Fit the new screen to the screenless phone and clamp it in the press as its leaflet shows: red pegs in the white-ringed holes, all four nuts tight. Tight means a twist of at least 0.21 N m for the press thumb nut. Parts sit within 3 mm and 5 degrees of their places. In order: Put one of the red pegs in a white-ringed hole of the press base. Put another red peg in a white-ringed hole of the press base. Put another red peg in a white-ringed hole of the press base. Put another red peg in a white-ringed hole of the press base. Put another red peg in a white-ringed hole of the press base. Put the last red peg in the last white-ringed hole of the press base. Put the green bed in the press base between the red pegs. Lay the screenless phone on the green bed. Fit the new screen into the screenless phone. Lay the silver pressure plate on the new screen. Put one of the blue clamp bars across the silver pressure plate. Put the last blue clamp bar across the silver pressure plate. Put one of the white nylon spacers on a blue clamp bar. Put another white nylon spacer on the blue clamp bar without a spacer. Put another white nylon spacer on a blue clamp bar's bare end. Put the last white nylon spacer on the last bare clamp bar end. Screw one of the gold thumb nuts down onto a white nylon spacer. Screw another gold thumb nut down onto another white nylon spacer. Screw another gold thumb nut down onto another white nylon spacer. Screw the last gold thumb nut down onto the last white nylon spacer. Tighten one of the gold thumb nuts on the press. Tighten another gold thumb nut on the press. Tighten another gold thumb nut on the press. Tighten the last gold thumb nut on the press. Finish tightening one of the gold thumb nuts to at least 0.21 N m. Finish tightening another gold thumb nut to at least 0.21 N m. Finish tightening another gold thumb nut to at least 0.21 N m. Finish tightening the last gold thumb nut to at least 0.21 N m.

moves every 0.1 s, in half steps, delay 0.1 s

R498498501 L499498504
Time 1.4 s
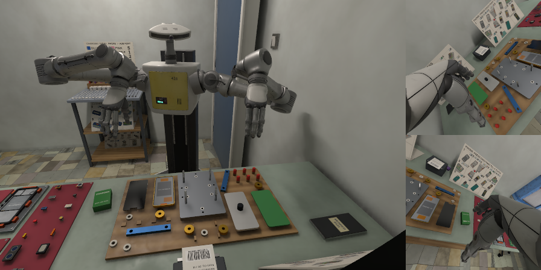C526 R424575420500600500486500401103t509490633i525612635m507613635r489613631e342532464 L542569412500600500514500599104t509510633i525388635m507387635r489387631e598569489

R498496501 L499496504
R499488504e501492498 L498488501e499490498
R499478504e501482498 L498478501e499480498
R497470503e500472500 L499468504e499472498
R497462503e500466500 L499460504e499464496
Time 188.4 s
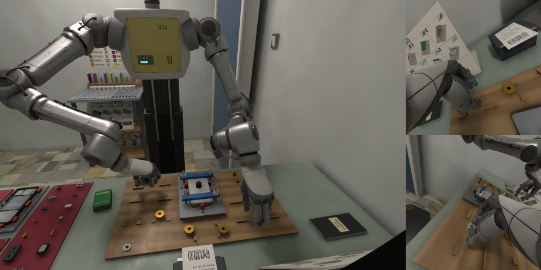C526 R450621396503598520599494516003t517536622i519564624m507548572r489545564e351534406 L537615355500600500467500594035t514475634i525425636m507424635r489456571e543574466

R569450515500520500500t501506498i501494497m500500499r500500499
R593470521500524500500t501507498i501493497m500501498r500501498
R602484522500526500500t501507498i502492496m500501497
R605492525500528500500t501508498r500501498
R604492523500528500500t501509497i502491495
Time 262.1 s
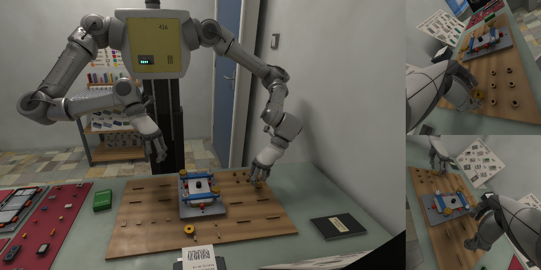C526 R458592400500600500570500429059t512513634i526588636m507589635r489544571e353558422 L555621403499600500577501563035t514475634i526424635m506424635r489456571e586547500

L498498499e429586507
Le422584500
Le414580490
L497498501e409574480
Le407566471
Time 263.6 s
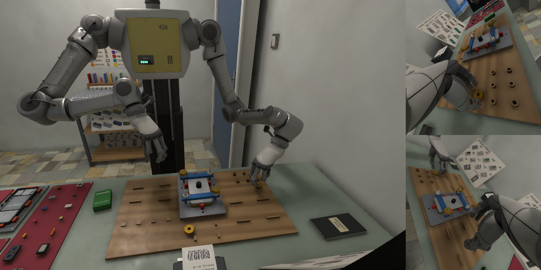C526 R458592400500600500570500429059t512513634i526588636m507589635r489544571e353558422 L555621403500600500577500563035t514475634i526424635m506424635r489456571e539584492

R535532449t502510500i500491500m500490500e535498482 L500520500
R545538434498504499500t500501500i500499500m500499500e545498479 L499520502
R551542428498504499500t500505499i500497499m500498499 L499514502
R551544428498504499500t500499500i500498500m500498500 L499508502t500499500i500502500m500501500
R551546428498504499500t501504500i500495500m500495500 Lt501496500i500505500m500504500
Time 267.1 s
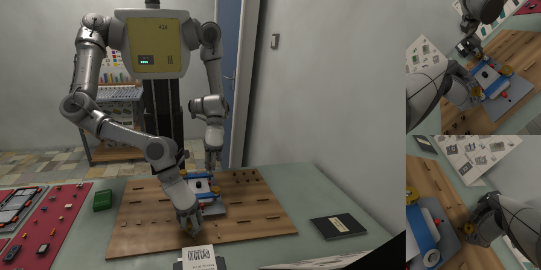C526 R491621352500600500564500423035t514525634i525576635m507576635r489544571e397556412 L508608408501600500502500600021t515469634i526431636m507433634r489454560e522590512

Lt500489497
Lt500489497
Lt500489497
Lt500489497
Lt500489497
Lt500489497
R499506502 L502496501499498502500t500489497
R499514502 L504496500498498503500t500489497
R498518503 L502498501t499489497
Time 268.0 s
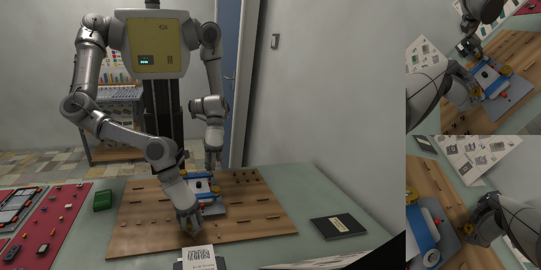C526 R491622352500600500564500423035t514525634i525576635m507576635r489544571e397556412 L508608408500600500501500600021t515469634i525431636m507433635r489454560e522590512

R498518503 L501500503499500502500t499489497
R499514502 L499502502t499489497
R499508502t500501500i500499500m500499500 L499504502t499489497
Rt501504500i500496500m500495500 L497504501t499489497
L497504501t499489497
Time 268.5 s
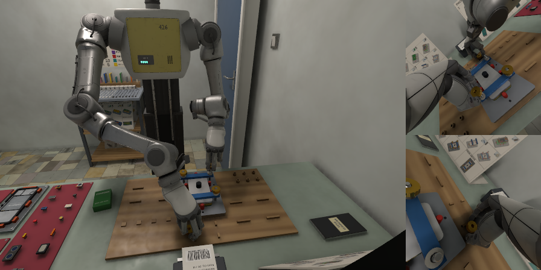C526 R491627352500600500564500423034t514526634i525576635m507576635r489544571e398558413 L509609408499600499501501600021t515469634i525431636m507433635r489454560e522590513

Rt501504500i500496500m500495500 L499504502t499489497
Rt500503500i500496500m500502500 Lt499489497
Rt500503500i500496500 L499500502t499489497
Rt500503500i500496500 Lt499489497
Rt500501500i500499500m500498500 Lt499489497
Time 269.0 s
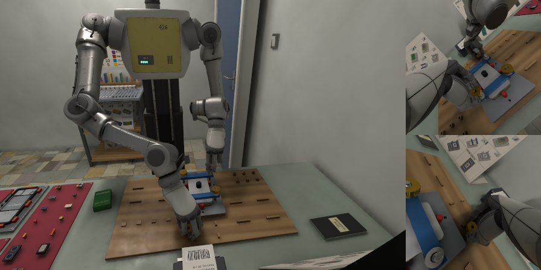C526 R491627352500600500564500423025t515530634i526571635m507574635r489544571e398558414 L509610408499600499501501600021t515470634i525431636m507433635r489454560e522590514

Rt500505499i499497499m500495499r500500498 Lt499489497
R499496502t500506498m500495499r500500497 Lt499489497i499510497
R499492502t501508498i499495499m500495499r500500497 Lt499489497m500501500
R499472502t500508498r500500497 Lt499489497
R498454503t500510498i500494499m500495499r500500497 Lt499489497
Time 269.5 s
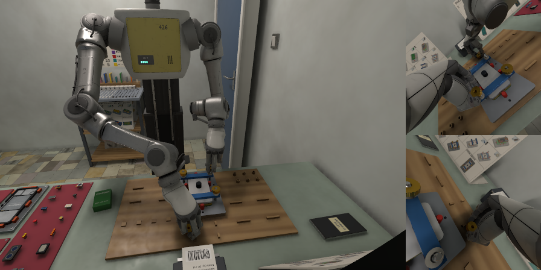C526 R491626352500600500564500423022t516532634i525570635m507571635r489544569e398558413 L509610408499600499501501600021t515469634i526432636m507433635r489454560e522590514

R496448510500492500500t501511497i499494498r500500497 Lt499489497
R494454517500480500500t501512497i499493498r500500497 Lt499489497
R493466522500470500500t501513497m499494498r500501497e470470473 Lt499489497
R495478523501464498500t501515496i499492498r500501497e471466472 Lt499489497
R494484525503462499500t501515495m499493497r500501497 Lt499489497
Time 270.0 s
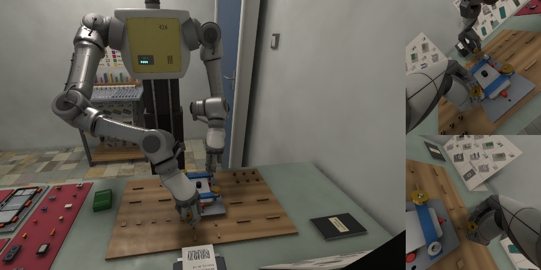C526 R490615355500600499573499432021t516532634i526569635m507570635r489544564e392553409 L509610408499600499501501600021t515469634i526432636m507433635r489454560e522590514

R493486526502462501500t501516495i499490497m500492497r500501498 Lt499489497
R494484527500462500500t501516495 Lt499489497
R494486527501460498500t501516495r500502499 Lt499489497
R493486526503460499500t501516495 Lt499489497
R494486527502462501500t501516495 Lt499489497
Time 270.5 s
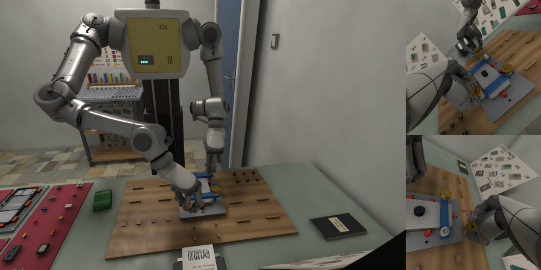C526 R489612362500600499592499461020t516533634i526569635m507570635r489546561e385545403 L509610408499600499501501600021t515469634i526432636m507433635r489454560e522590514

R494484527502462501500t501516495 Lt499489497
R494484527503462499500t501516495 Lt499489497
R493484526503460499500t501516495 Lt499489497
R493486529500460500500t501516495 Lt499489497
R494484527500462500500t501516495 Lt499489497
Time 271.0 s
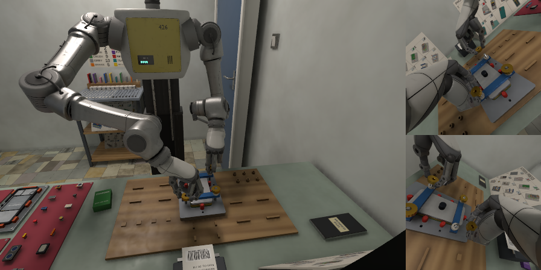C526 R488609368500600500600500495020t516533634i526569635m507570635r489547560e383534397 L509610408499600499501501600021t515469634i526432636m507433635r489454560e522590514

R494486527502462501500t501516495 Lt499489497
R494486527502462501500t501516495 Lt499489497
R496490526502464501500t500516495 Lt499489497
R496500517503474499500t500516495 Lt499489497
R498510511503486499500t500516495 Lt499489497
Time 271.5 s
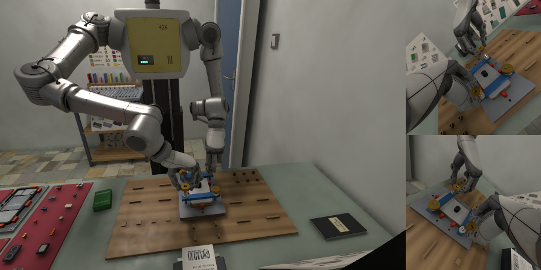C526 R487606375500600499596501529020t516533634i526569635m507570635r489547560e385528395 L509610408499600499501501600021t515469634i526432636m507433635r489454560e522590514

R497510508500494500500t500513497i498491498m500493498 Lt499489497
Rt500510497i498493498m500495498 Lt499489497
R498500503t500511497 Lt499489497i498511497
Rt500512497 Lt499489497
Rt500512497 Lt499489497
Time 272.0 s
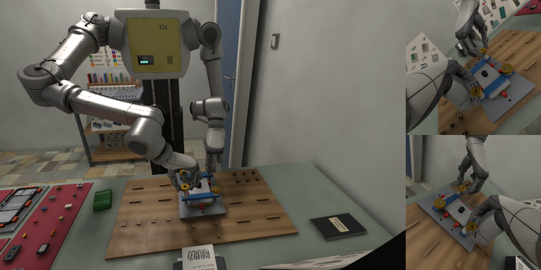C526 R486608376500600500593500536021t515532634i525569635m507570635r489547560e386530395 L509610408499600499501501600021t515469634i526432636m507433635r489454560e522590514

Rt500512497 Lt499489497
Rt500512497 Lt499488497m500502499
Rt500512497 Lt499488497
Rt500512497 Lt499487497
Rt500512497 Lt499487497
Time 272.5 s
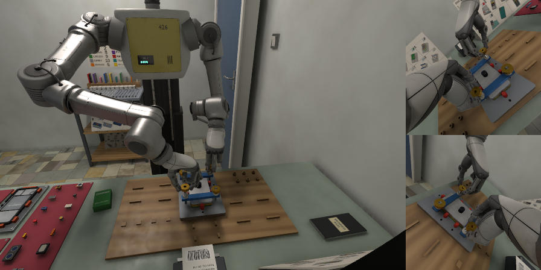C526 R487608377500600500593500536021t515532634i525569635m507570635r489547560e387530395 L509610408499600499501501600021t515470634i526432636m507434635r489454560e522590514

Rt500512497 Lt499487496
R499498502502498501500t500512497 Lt499487496
R499498502503498502500t500512497m500496499 Lt499487496
R499502502t500512497 Lt499488497
R499504502t500512497 Lt499488497
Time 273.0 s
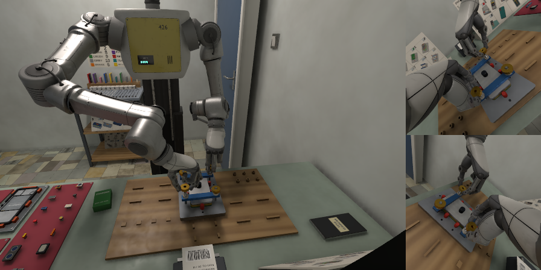C526 R487608376499600501593500536021t515532634i525569635m507570635r489547560e387530395 L509610408499600499501501600021t515469634i526432636m507433635r489454560e522590514

R499504502t500512497e507500500 Lt499488497
R499504502t500512497m500495498e507498500 Lt499487497
R499504502t500512497 Lt499487497
Rt500512497 Lt499487497
Rt500512497 Lt499487497
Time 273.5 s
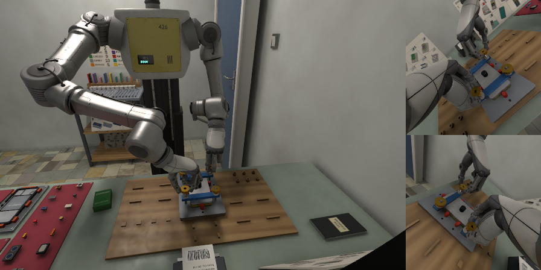C526 R487610376499600501593501536021t515532634i525569635m507570635r489547560e388530395 L509610408499600499501501600021t515470634i526432636m507433635r489454560e522590514

R498498503t500512497 Lt499487497
Rt499512497 Lt499487496
Rt499512497 Lt499487496
R499498502t499512497 Lt499487496
Rt499512497 Lt499488497
Rt500515496i499492498m500494498 L499500502t499484496i497513496m500503499
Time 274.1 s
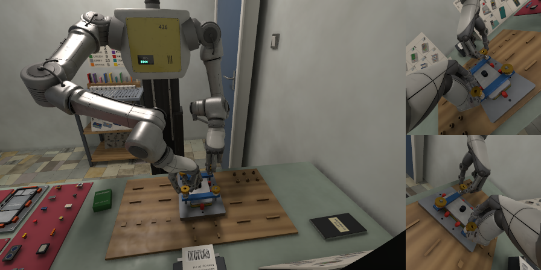C526 R486610376499600501593501536021t515532634i525569635m507570635r489547560e388530395 L509610408499600499501501600021t515469634i526432636m507433635r489454560e522590514

Rt500516496 L499504502t499483495i497514495
Rt500516496 L498508503t499482495i497515495m500504499
Rt500516495i499491497 L498508503t499482495
Rt500515495 L497506501501500498500t499491498i499507498m500502499
Rt500515495m499493497 L497502501t500499500i501500500m500499500
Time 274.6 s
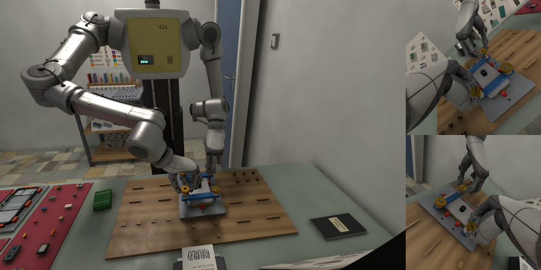C526 R487610376499600501593501536021t516532634i526569636m507570635r489547560e388530395 L509612408499600499501501600020t515469634i525432636m507434635r489454560e522590515

Rt500515495 L496498502501500498500t500501500i500499500
Rt500516496 L493498503i500499500m500499500
R498500503t500516496m500494498 Lt500499500
R498504503t500516496 Lt500499500
R499508502t500516495i498492498 Li500506499m500499500r500503511
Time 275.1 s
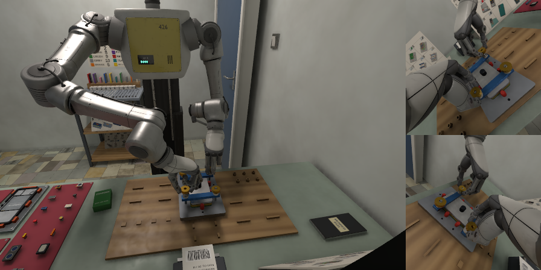C526 R487610376499600501593501536020t516532634i526568635m507570635r489547560e388530395 L508612408500600500501500600024t515472634i526430636m506432635r489454560e522590514

R499508502498500499500t500516495 Li500507499
R497508501497520498500t500516495 L496498502498520499500t501495499i500503499m500501500
R499504502497556501500t500516495e456532517 L498498503498554499500t501486497i499505498m500506498r500500501
R499500502497582501500t500517495i498490497m500493498e447568535 L501498503500582500500t502477493i498509496m500510496r500500497
R501500503498594499500t500519494i498489496m500492497 L502498501502596501500t502476492i498511496m500511495
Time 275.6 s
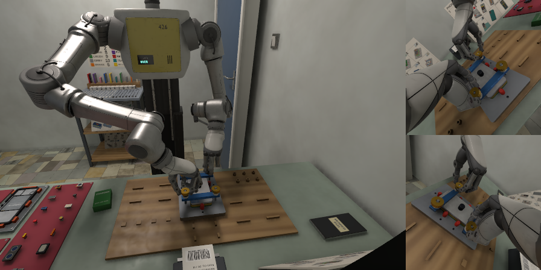C526 R486612376499600500598501519020t516533634i526569636m507570635r489547560e385534397 L508612408501600500519500598022t515470634i526433636m506432635r489457570e530588514

R501500503499600497500t500522493i498487496m499490497 L500498500502600501500t502477493r500500497
R501500503498608496500t501522492i498488496 L500498500501606503500t502478493r500500497e628420418
R499500502497612498500t500520494i498490497m499492497 L502496501501610503500t502481495i498509498m500509497
R499500502496594500500t500508498i499496499m500497499 L502496501501592503500t501492498i499503499m500504499r500499500
R500500500497564501500t500499500i500501500m501501500 L503496499501562503500t500500499i500499500m500499500r500500502
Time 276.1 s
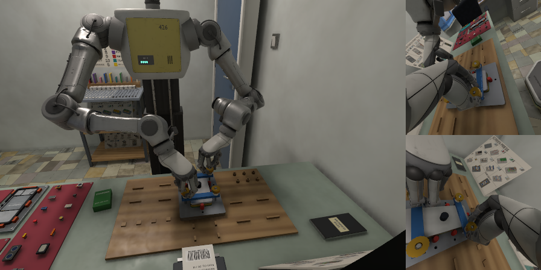C526 R487612377500600501574501433020t516532634i526568635m506569635r489547560e382561415 L508613408501600500590499543020t515469634i526433635m507432635r489457565e565570496

R499500502497498501500 L500498500501498503500t500501500e497502498
R499500502499432502500i500502500m501502500 L500498500500432500500t500501500e460544562
R494498501499396502500t500501500 L497498501500396500500t500501500i500500499m500500499
R494496501500388500500t500500499i500502500m500502500 L497498501498388499500e394578591
R496496500501394498500 L499498502498394499500
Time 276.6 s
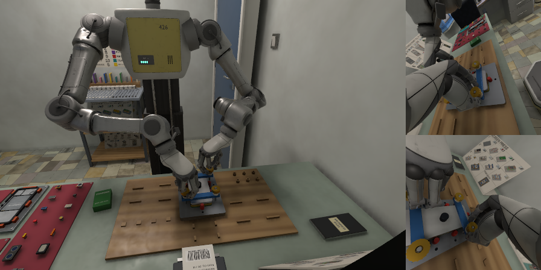C526 R487613377499600500585501447025t515529634i526570635m508571635r489547560e380557412 L508612408500600501581500559025t515471634i526431635m507430635r489457567e561573500

R497496498504406498500 L501498503498404499500m500499500
R496494495504418498500i500498500m499497500r500496511e544406445 L499498502499414497500i499500501m500498501r500500504
R499492497503432499500t500499501i500496500m499495500 L499498502498430496500i499502501
R499494502503462499500i499500500m500495500r500498509 L499498502498462496500i500503501
R498496503503518499500i500501500m500495500e490510505 L499498502499520497500
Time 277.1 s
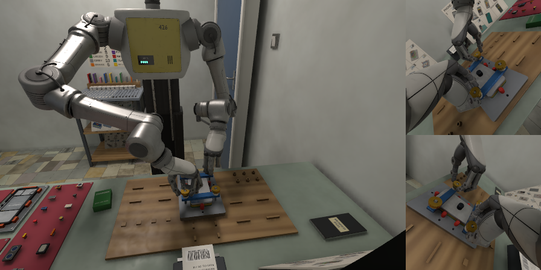C526 R487613376499600499597501525025t515529634i526571636m507570635r489543569e386532396 L508612408499600500512500599026t515472634i525430635m507429635r489457570e530589514

R498498503502566501500t500506499i499496499m500497499e457550527 L499498502499566497500t500493499i500503499m500503499
R500500504500590500500t501515496i499491498m500493497r500500497 L501498503498590499500t501485497i499506498m500506498r500500497e639446461
R500500504498600499500t502522493i498487497m499489495 L499498502500600500500t502478493i498509496m499510496
R498498503497606498500t502521493m499489495r500500497 L500496500502606501500t502479493i498511496r500500497e633420419
R499498502497612498500t502521493i499488496m499488495r500500497 L500496500501610503500t502478493i498512496m500509497r500500497
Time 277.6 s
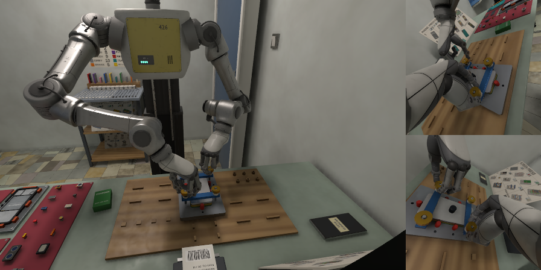C526 R487613376499600501596502473021t515531634i525569635m507569636r489543569e379546404 L508613408501600500561499579021t515469634i526432635m507431634r489457569e553579507

R499498502497600498500t501511497i499494498m500494498r500500499 L500496500501598503500t501489498i499506499m500504499r500500499
R499496502497576501500t500499500i500501500m501501500r500500501 L501494498501574503500t500501500i500500501m500499500r500500501e540450423
R499496502497522501500r500500502 L500496500501520503500i500499500m500499500r500500502
R499498502497450501500i500501500m500501500 L497498501502452501500t500501500m500499500
R498498503497404501500t500500499i500501500m500501500 L497498501500404500500e443562585
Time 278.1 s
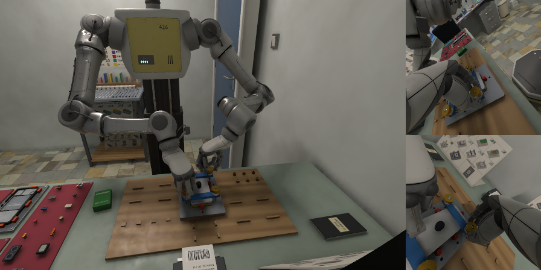C526 R487612376500600501557501418024t515529634i526569635m507569636r489543568e386565420 L508613408500600500597500523024t515470634i526430636m506430634r489457568e569565490

R496496502500388500500i500502500m500501500 L497496501498388499500
R496496502503392499500m500501500 L499498502498392499500e379584582
R497496498504404498500t500500501 L499498502498404499500
R495496497504414498500t500498501i500499500m500499499r500500503 L499498502498414499500m500499501r500500503
R498492496501428498500t500502501i500495500 L498498503498426496500t500499500m500503501
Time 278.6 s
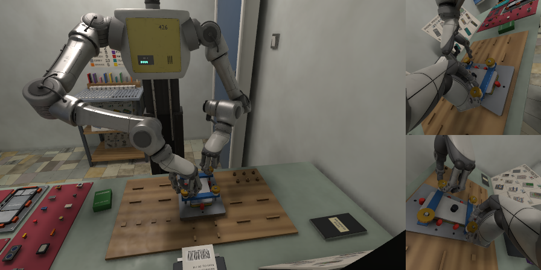C526 R487613377499600499600501495026t515529633i526571635m507571636r489543569e381539400 L508612408499600501543500591025t515471634i526430635m506430634r489457569e546583510

R500492500501446498500t501504501i500499500r500500502 L496498502498444496500
R500494504503496499500t501505500 L496498502499494497500m500505500
R498498503502550501500t500502499i499497499e468536517 L497500501499550497500t500498500m500501500
R500500504502580501500t501509497i499492498m500496499r500500498e451576540 L499500502499582497500t501489498i499505499m500505498r500500498
R501498506501594498500t501516495i498487497m500491497r500500497 L501498503500596500500t502480494i498509497m500508496r500500497e641436450
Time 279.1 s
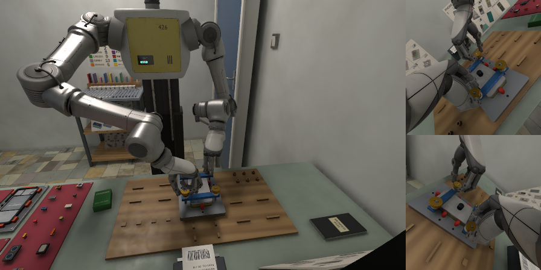C526 R486613376499600500599501515023t515531634i526571636m507571635r489543571e384532396 L508613408500600500522500597024t515472634i526431635m506432636r489457572e536587513

R501498503498602499500t502522493i498486496m500489496r500500497 L501496503502602501500t502476493i498511497m500511495r500500497
R501498503497608498500t502522493i498488496r500500497 L500496500502608501500t502478493r500500497
R499498502497608498500t501517495i499491497m500493497 L500496500501608503500t501483495i499508497m500509496e593416398
R499496502497588498500t500506498i499497499m500498499r500500501 L502496501501586503500t500494498i500502499m500503499r500500501
R499496502497554501500t500499500i500501500m500501500 L500496500501552503500t500501500i500499500m500499500
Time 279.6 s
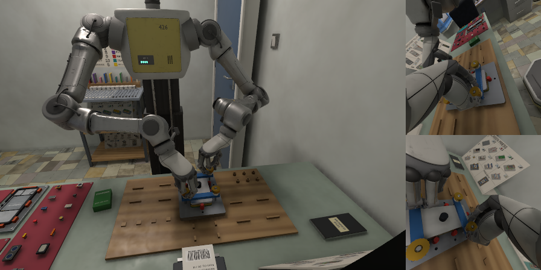C526 R487613376500600501572501430020t515532634i526568635m507569635r489543567e382561415 L508613408501600500591499540020t515469634i526432635m507432635r489456567e568567494

R499498502497486501500i500501500m500501500 L497496501502486501500
R499498502497422501500i500501500m500501500 L499496502500424500500t500501500i499499500m500499500e463546569
R496496502498392499500t500501500i500502500m500501500 L496496502500394500500t500501500m500499500
R496496502501388498500t500501500 L497498501497388501500e391586592
R498496499503398499500 L497498501497396501500
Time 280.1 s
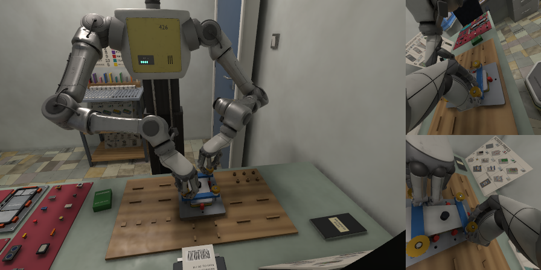C526 R487613377499600499587501450025t515529634i526570636m507571635r489543569e379555411 L508612408500600501579499562026t515471634i525429635m507429636r489456569e564571500

R498496496503410499500 L499498502498408499500
R498494496503422499500i500497500m500501500r500500502 L499498502499420497500i501502500m500503500r500500502
R498492499501436498500i500495500 L499498502499434497500i501504500m500505500
R500492504503454499500t500503499i499498499m500499500 L496498502499454497500m500505500
R500494504503476499500t501512497i498495498m499494498r500500499 L496498502500478496500t500497500i499501500m500501499
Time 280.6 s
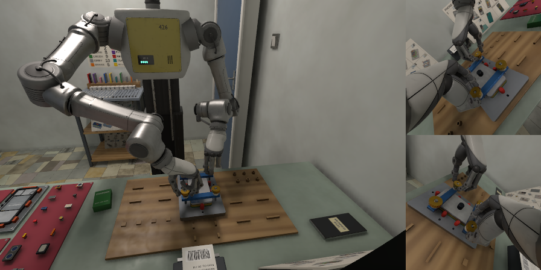C526 R487613376500600499597501526025t515530634i526570636m507572635r489543570e387529395 L508612408498600500511500599025t515472634i526431635m507432636r489456570e533588513

Rt502520494i498492497m499491497r500500497 L498500503499494497500t501487497i499504498m500505497r500500498
Rt501516496i499492498m500493498 Lt502479494i498508497m500509495r500500497
Rt501515496m500495498r500500497 Lt502477493i498510497m499511495r500500497
R499496502500514500500t501515496r500500497 L497498501499512497500t502478493i498511497m499512495r500500497
R499498502500546500500t501516495i499492498m500494498r500500497e466518509 L497498501499546497500t502479494r500500497
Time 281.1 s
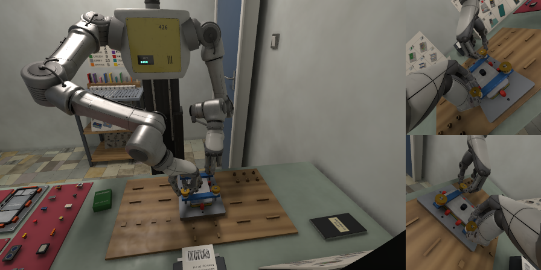C526 R487613376500600500593500536022t515532634i526570635m507570635r489543568e389529395 L508613408499600500501500600021t515469634i526432635m507432635r489456568e528589514

R498498503500574500500t501517495r500501497e448552526 L499500502500574500500t502478494m500511496r500500497
R500496504500588500500t501516495r500501497 L499500502502590501500t502478493m500510496r500499497e636442458
R501496506498598499500t501518495i498490497m500493498r500501497 L499500502502598501500t501478493r500499497
R501496503497606498500t501521493i498489496m500491496r500501497 L499500502502604501500t501478493r500499497
R502496501497612498500t501521493m500492497 L499500502501610503500t501478493r500499497e607410402
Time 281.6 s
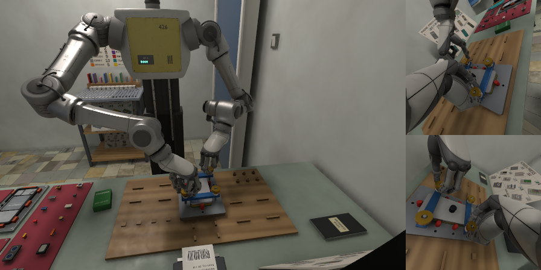C526 R486613376498600501596502473020t516532634i526569635m507570635r489545563e379544403 L508613408502600500561499579020t515469634i526433635m506433635r489456563e556577506

R500496500497600498500t500511497i499495498m500496498r500501500 L501498503501598503500t500489497i499505498m500505498r500500499
R499496502496574500500t500501500i500501500m500501500r500499502 L499498502502574504500t500501500i500501500m500500501r500500502
R499496502497520501500t500500499 L499498502503520502500i500499500m500499500
R499498502497450501500t500500499i500501500m500501500 L499500502502452501500t500501500e479532544
R498498503499404502500i500502500m500501500 L498500503500404500500m500499499
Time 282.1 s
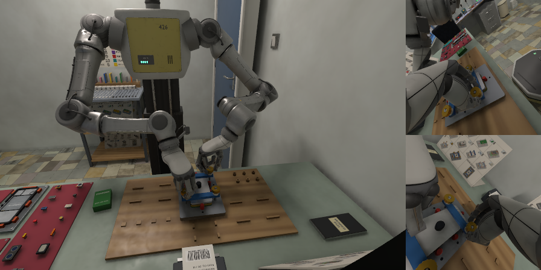C526 R487612376500600501557500418023t515530634i526569635m507570634r489545563e385564419 L508613408501600500597500523023t515471634i526431635m506431636r489455563e572561488

R496496502500388500500t500501500m500501500 L496498502498388499500t500501500i499500500e406586599
R496496500501392498500t500501500 L497498501498392499500t500501500
R495496497503406499500 L499498502498404499500
R496496495503416499500t500499501i499501501m500501501r500499505e545394441 L499498502498414499500i500501500m501499500r500501505
R498494496503430499500i499497501m500497501r500499509 L499498502497428498500i500504500r500502508
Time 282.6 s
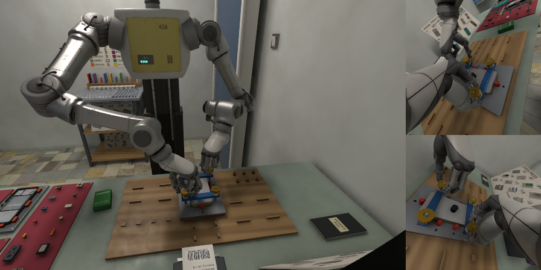C526 R487613377499600499600501494026t515529634i526571635m507572635r489544563e381537399 L508613408499600501543499590026t515472634i525430636m506430635r489455564e550581509

R499494502504444498500t500499500i499496500 L496498502498444496500t500497500i500502500m500501500
R498494503503488499500i500493500m500495500r500500504 L496498502499488497500t501488497i500505498m500505498r500500501
R496498502502542501500t500502499i500497499m500499499e472520511 L496500502499542497500t502480495i499509497m499509497r500500497
R496500502500574500500t501511498i499494498m500495498r500500498e451558528 L499500502499576497500t502477493i499510496m500510496
R500500504500588500500t502519495i498490496m499491496r500500497 L499498502500590500500t502479494r500500497e633438452
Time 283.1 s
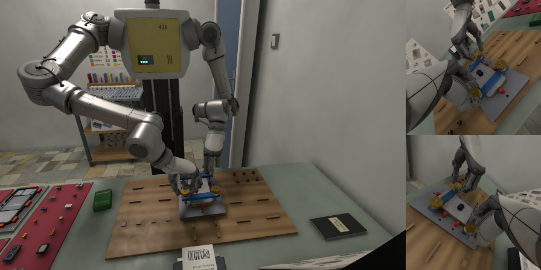C526 R487612376499600500598501517024t515529634i526569636m507570636r489543572e385530395 L508613408500600500520500598022t515470634i526432635m507431634r489457569e539586513

R498500503498596499500t502523493i498488496m499489495r500500497 L500498500502596501500t502479494i498511497m500510497r500500497
R499500502497604498500t502522493r500500497 L500498500502602501500t502479493i498510497r500500497
R499498502497610498500t501520494i498490497m500491496r500500497 L500498500502608501500t501480494i498509498m499509497r500500497e596408398
R499498502497596498500t501509498i499496499m500496499r500500499 L500498500501594503500t501491498i499504499m500504499r500499500
R499498502497568501500t500499500i500501500m500500501r500500502 L500498500501566503500t500501500i500500499m500500499r500500502
